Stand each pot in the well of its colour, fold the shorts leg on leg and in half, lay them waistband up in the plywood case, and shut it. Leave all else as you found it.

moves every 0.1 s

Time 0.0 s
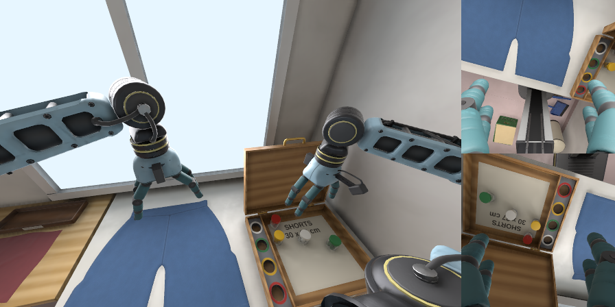C535 R559588320500600500410500457112t519434631i519566631m481566631r481434631e618543272 L466572307500600500590500543111t519566631i519434631m481434631r481566631e411530255 E474534

R499499498t500501500i500499500m500499500r500501500 L499500498
R500503499t500512500i500488500m500488500r500512500
R499508501500501500500
R499517503500502500500t500511499i500489499m500489499r500511499
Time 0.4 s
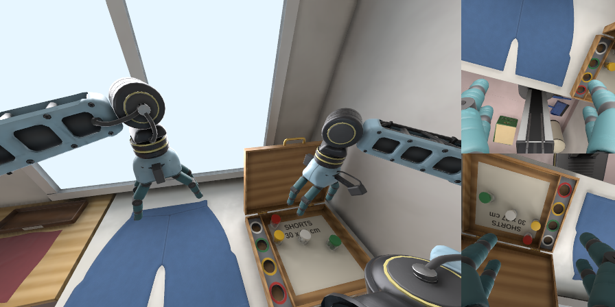C535 R559589320500600500410500457094t519445631i519555632m481555632r481445632e618543272 L466572307500600500590500543111t519566631i519434631m481434631r481566631e411530255 E474534

R498526505500503500500t500511499i500490499m500490499r500510499 L500499499
R498536508500505500500t500512500i500489500m500489500r500511500
R497545510501506500500t500513500i500488500m500488500r500512500
R497551512501507500500t500506500i500488500m500488500r500512500
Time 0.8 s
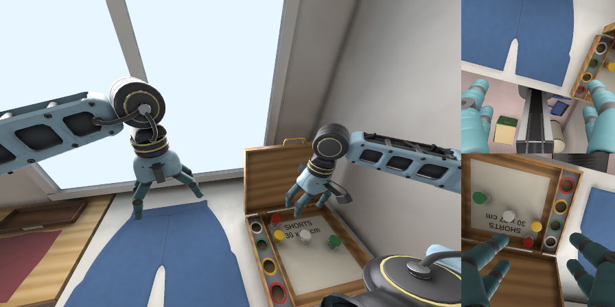C535 R559600323500600499408500462067t519460631i519543631m481543631r481457631e618544274 L466572307500600500590500543111t519566631i519434631m481434631r481566631e411530255 E474534

R496555512501507500500t500505500i500495500m500495500r500505500
R496556513501507500500t500503500i500495500m500495500r500505500
R496557513501507500500t500504500i500495500m500495500r500505500
R497557513501507500500t500509499i500487499m500487499r500513499
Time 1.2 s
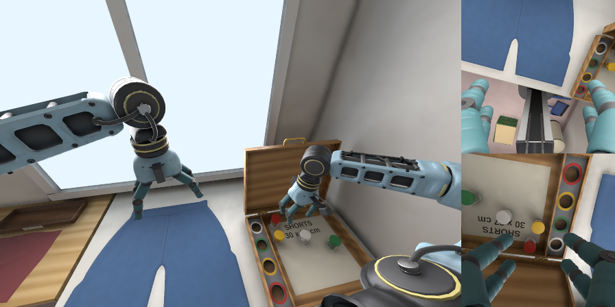C535 R558618327500600499405500469055t519464631i519536631m481536631r481464631e616547279 L466572307500600500590500543111t519566631i519434631m481434631r481566631e411529255 E474534

R497557513501507500500t500503500i500496500m500496500r500504500
R497557513501507500500t500498500i500502500m500502500r500498500
R497557513501507500500
R497553512501506500500
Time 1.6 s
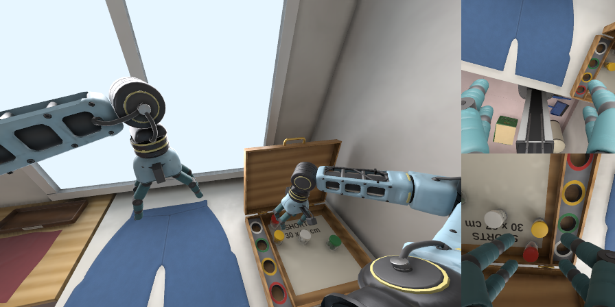C535 R557635332500600499403500476054t519465631i519535631m481535631r481465631e614554286 L466572307500600500590500543111t519566631i519434631m481434631r481566631e411529255 E474534

R497548511501506500500
R497539509501505500500
R497530506
R498520504
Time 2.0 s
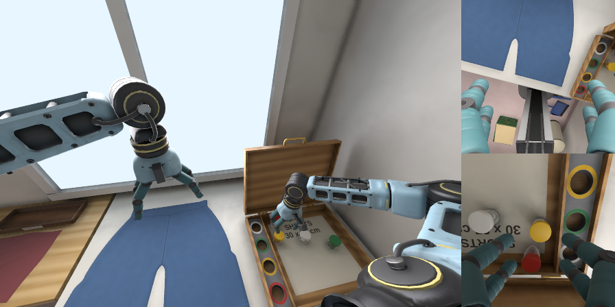C535 R556647335500600500402500480055t519464631i519535631m481535631r481465631e611562290 L466572307500600500590500543111t519566631i519434631m481434631r481566631e411529255 E474534

hold
R499504500500501500500
R500500499
hold
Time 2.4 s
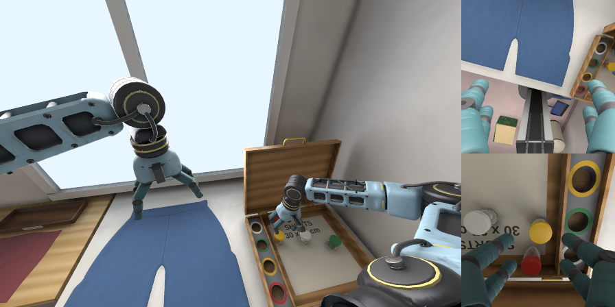C535 R556649335500600500402500481055t519464631i519535631m481535631r481465631e611563291 L466572307500600500590500543111t519566631i519434631m481434631r481566631e411529255 E474534

hold
hold
hold
R499499498
R499498498
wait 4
R500502499
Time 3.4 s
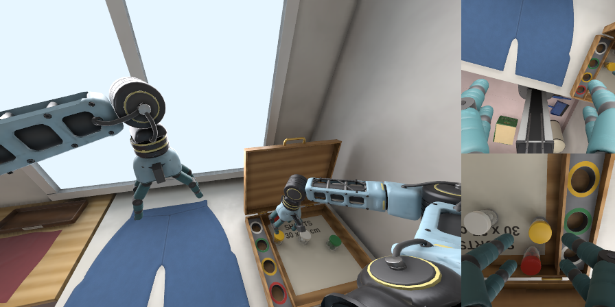C535 R556649335500600500402500481055t519464631i519535631m481535631r481465631e611563291 L466572307500600500590500543111t519566631i519434631m481434631r481566631e411529255 E474534

R500506498
R499511498
R499515498
R498520498
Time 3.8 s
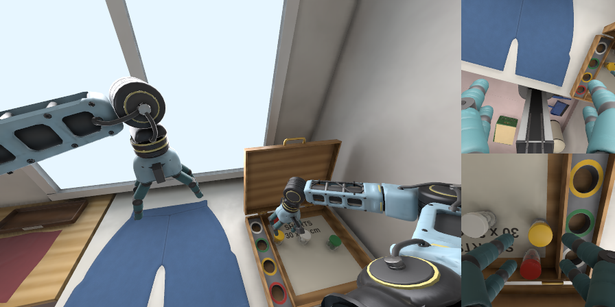C535 R556652335500600500402500481055t519464631i519535631m481535631r481465631e610565292 L466572307500600500590500543111t519566631i519434631m481434631r481566631e411529255 E474534

R498524498501500499500
R498527497
R498528497
R498526497
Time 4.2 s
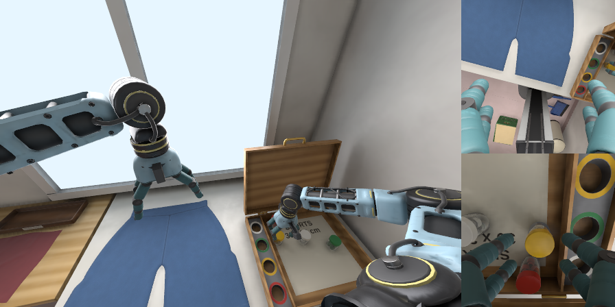C535 R556661335501600500402501481055t519464631i519535631m481535631r481465631e609569293 L466572307500600500590500543111t519566631i519434631m481434631r481566631e411529255 E474534

R498522497
R499517498
R499513498
R500508499
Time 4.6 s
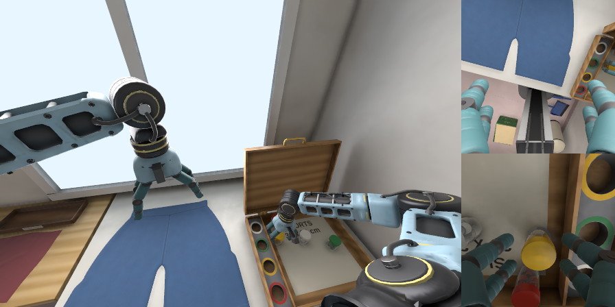C535 R555666334501600500402501481055t519464631i519535631m481535631r481465631e607572294 L466572307500600500590500543111t519566631i519434631m481434631r481566631e411529255 E474534

hold
hold
hold
hold
Rt500512500i500488500m500488500r500512500
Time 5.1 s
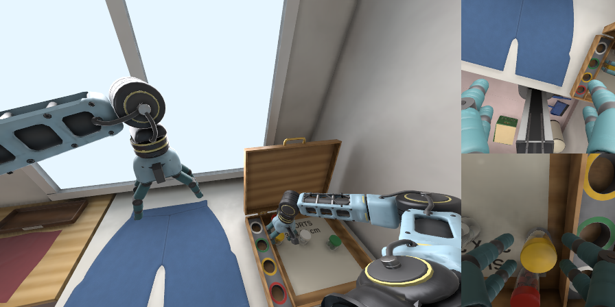C535 R555667334501600500402501481055t519464631i519535631m481535631r481465631e607573294 L466572307500600500590500543111t519566631i519434631m481434631r481566631e411529255 E474534

hold
Rt500512500i500488500m500488500r500512500
Rt500512500i500488500m500488500r500512500
Rt500502500i500498499m500498499r500502499
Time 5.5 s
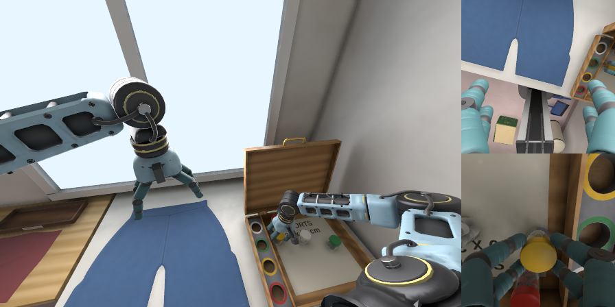C535 R555667335501600500402501481024t519480631i519521631m481522632r481479632e607573294 L466572307500600500590500543111t519566631i519434631m481434631r481566631e411529255 E474534

Rt500503499i500494498m500493498r500507498
Rt500506497i500488495m500487495r500513495
Rt500509497i500485495m500484495r500516495
Ri500487496m500485495r500515495
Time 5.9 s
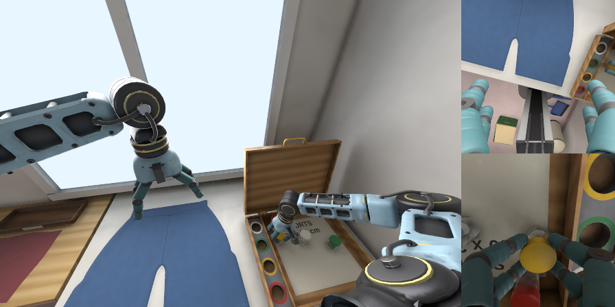C535 R555667334501600500402501481021t519481630i519519630m481520630r481480631e607573294 L466572307500600500590500543111t519566631i519434631m481434631r481566631e411529255 E474534

hold
hold
R499495498t500503499i500493498m500491497r500510497
R500491498
R500484499
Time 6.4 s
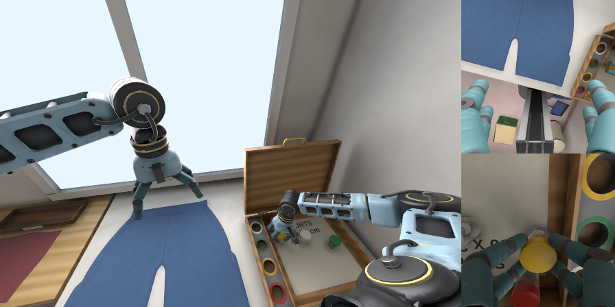C535 R555666334501600500402501481022t519481630i519519630m481520630r481479631e607572294 L466572307500600500590500543111t519566631i519434631m481434631r481566631e411529255 E474534

R500478499
R500471498
R498467496
R494469490
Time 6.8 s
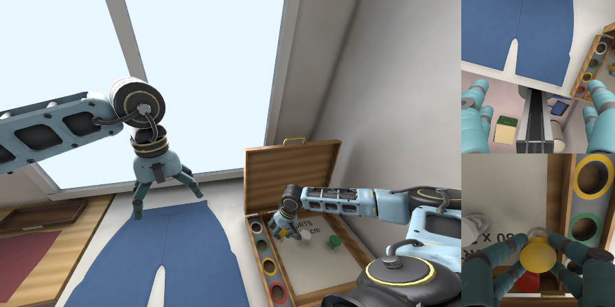C535 R555658334501600501402501482022t519481630i519519630m481520630r481479631e609568293 L466572307500600500590500543111t519566631i519434631m481434631r481566631e411529255 E474534

R489475482t500505498i500491497m500489496r500512496
R485484474t500506498i500490497m500487496r500514496
R482491468500500501500t500507498i500489496r500514495
R481496466i500488496m500486495r500515495
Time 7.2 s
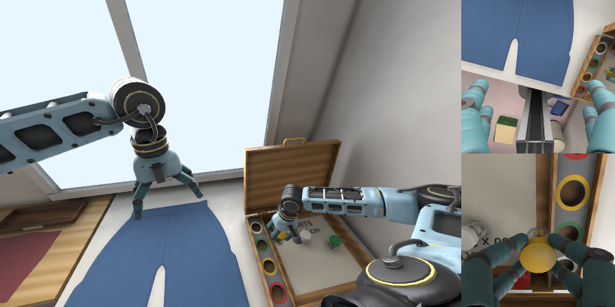C535 R552653328501600501402501481021t519481630i519519630m481520630r481480631e610565291 L466572307500600500590500543111t519566631i519434631m481434631r481566631e411529255 E474534

R480498465
R480499464
R479499464
R480502464
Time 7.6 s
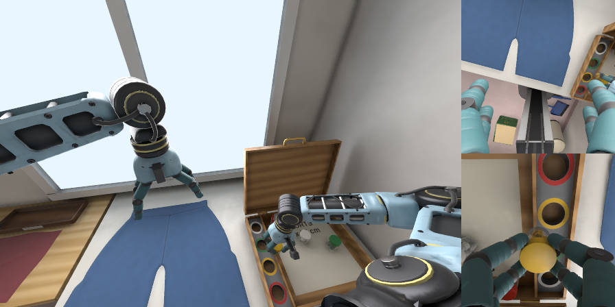C535 R545653316500600501402500481021t519482630i519518630m481520630r481480631e610566291 L466572307500600500590500543111t519566631i519434631m481434631r481566631e411529255 E474534

R481504467
R485511474
R490516482
R494518489499500500500
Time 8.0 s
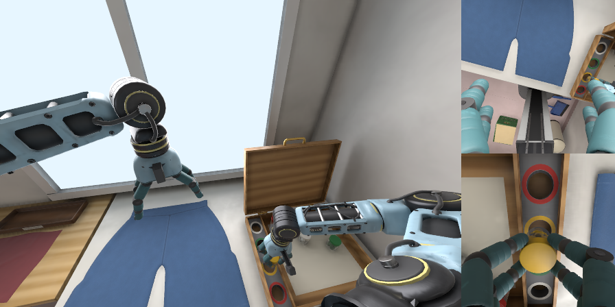C535 R541656309500600500402500481021t519482630i519518630m481520630r481480631e609570292 L466572307500600500590500543111t519566631i519434631m481434631r481566631e412529255 E474534

R497516495
hold
hold
hold
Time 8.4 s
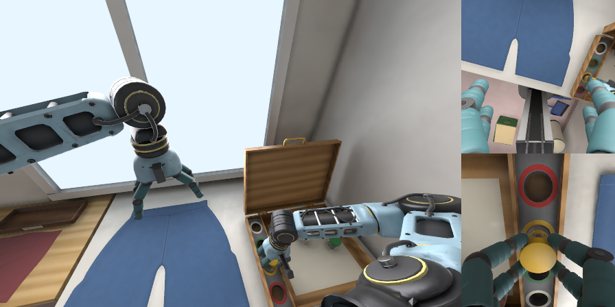C535 R540659308500600500402500481021t519482630i519518630m481520630r481480631e608573293 L466572307500600500590500543111t519566631i519434631m481434631r481566631e412529255 E474534

R500500498
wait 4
R499500499
R499501499
R499502500t499506498i501488496m501486495r501516494
R500503500
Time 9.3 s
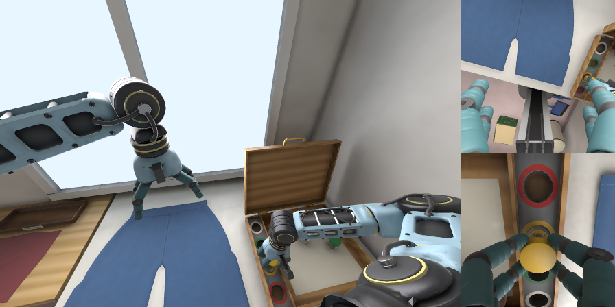C535 R540660308500600500402500481021t519482630i519518630m481520630r481480631e608573293 L466572307500600500590500543111t519566631i519434631m481434631r481566631e412529255 E474534

R500504499
R500506499
R499507499
R499507499
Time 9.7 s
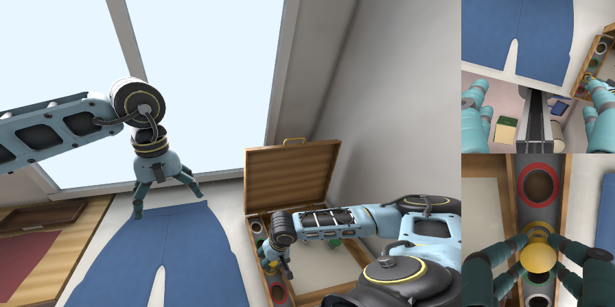C535 R540661308500600500402500481021t519482630i519518630m481520630r481480630e607574293 L466572307500600500590500543111t519566631i519434631m481434631r481566631e412529255 E474534

R500507499
R500506499501500500500e497501503
R500507499
R499506499
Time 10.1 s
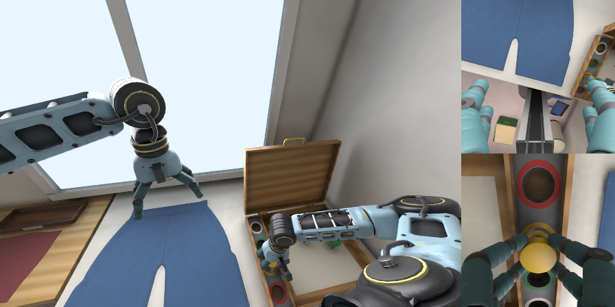C535 R540664308500600500402500481021t519482630i519518630m481520630r481480630e607575293 L466572307500600500590500543111t519566631i519434631m481434631r481566631e412529255 E474534

R499507499 L499500498
R499506499
R500506498
R500505498
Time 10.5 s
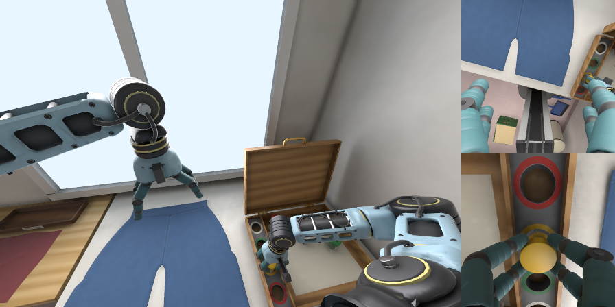C535 R540666308500600500402500481021t519482630i519518630m481520630r481480630e606576294 L466572307500600500590500543111t519566631i519434631m481434631r481566631e411530255 E474534

R500504499
R500503499
hold
hold
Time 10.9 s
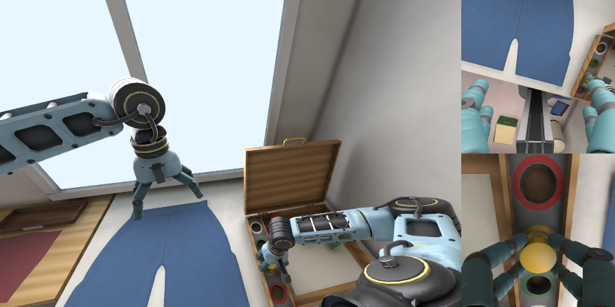C535 R540668308500600500402500481021t519482630i519518630m481520630r481480630e606577294 L466572307500600500590500543111t519566631i519434631m481434631r481566631e411530255 E474534

hold
Rt500505498i501491497m501489496r501512496
Rt500502500i500497499m500496499r500504499
Rt500499500i500501500m500501500r500499500
Rt500497500i500503500m500503500r500497500
Rt500497500i500503500m500503500r500497500
hold
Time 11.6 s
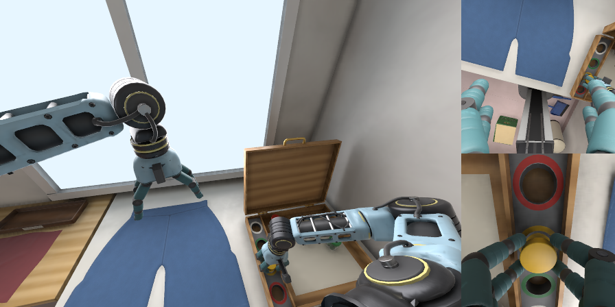C535 R540668308500600500402500481028t519478630i519522630m481524631r481476631e606577294 L466572307500600500590500543111t519566631i519434631m481434631r481566631e411530255 E474534

hold
Rt500499500i500502500
Rt500498500m500501500r500499500
Rt500497500i500502500
Rt500498501i500502501
hold
Rt500499501
Rm500501500r500499500
hold
Rt500494500i500506500m500506500r500493500
R500494499t500489500i500511500m500512501r500488501
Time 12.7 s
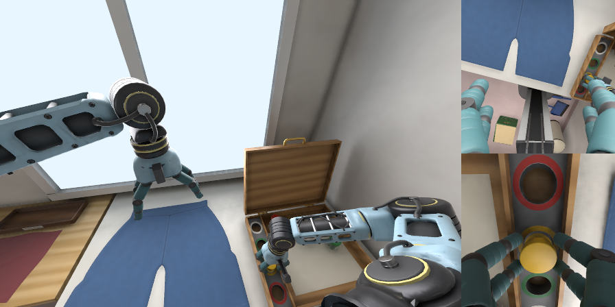C535 R540668308500600500402500481037t519473631i519527631m481526631r481473631e606577294 L466572307500600500590500543111t519566631i519434631m481434631r481566631e411530255 E474534

R500488499t500490500
R500480499t500491500i500509500m500508500r500492500
R502473499t500497500i500504500
R509467501
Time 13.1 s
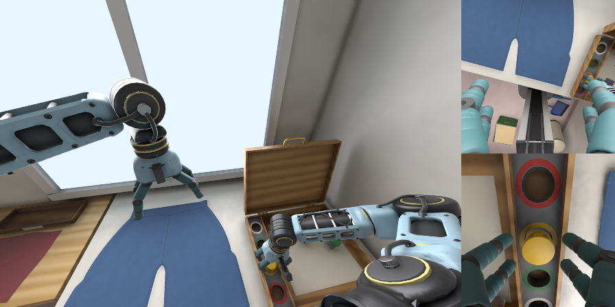C535 R540663308500600501402500481058t519463631i519537631m481537631r481463631e607574293 L466572307500600500590500543111t519566631i519434631m481434631r481566631e411530255 E474534

R519466504
R532474508
R541484511
R547493513
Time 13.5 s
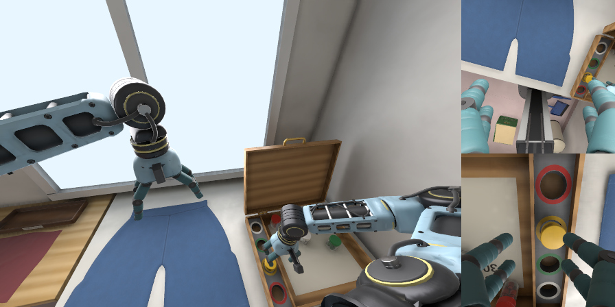C535 R548655311499600501402500481058t519463631i519537631m481537631r481463631e612563289 L466572307500600500590500543111t519566631i519434631m481434631r481566631e411530255 E474534

R550497513500500499500
R550498513
R550498513
R550498514
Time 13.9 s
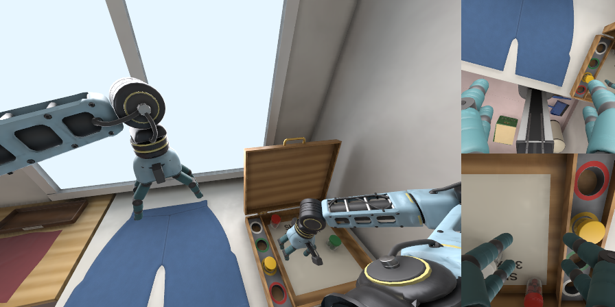C535 R563654315500600500402500481058t519463631i519537631m481537631r481462631e615552284 L466572307500600500590500543111t519566631i519434631m481434631r481566631e411530255 E474534

R551499514
R551499514
R551499513
R551499513
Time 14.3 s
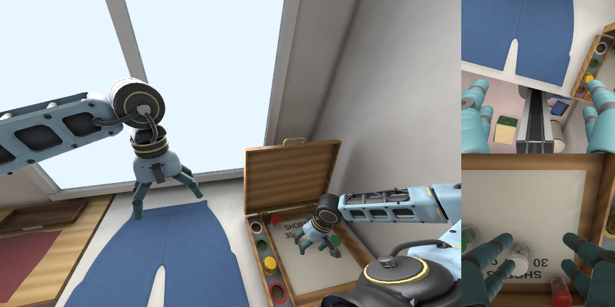C535 R579654320500600500402500481058t519463631i519537631m481537631r481462631e616545280 L466572307500600500590500543111t519566631i519434631m481434631r481566631e411530255 E474534

R551499513
R551499513e502496492
R551498514
R550498513
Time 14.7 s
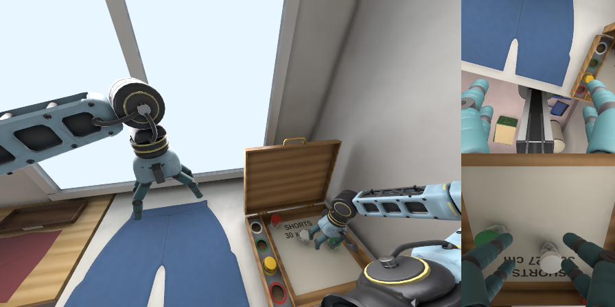C535 R592654323500600500402500481058t519463631i519537631m481537631r481462631e616542277 L466572307500600500590500543111t519566631i519434631m481434631r481566631e411530255 E474534

R549501513
R545509512500500499500
R539519510
R527527506
